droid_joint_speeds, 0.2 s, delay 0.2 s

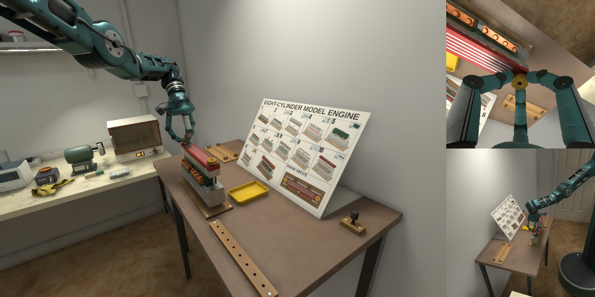R joints -5 54 32 -31 -111 -53, 593 -10 173, 1 0 -100, 59 81 0, 23, tips 0 -22 151, 16 9 151, -16 9 151. Torso joints 820. Base. Camera 18 -417 395, 85 38 -37, 39 -92 -7

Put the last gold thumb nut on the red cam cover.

[0.00, -0.02, 0.03, -0.03, -0.02, -0.09, 0.83, 0.000, -0.010, 0.002, 0.007, 0.007, 0.003, -0.017, 0.011, 0.004, 0.000, 0.000, 0.000, 0.00]
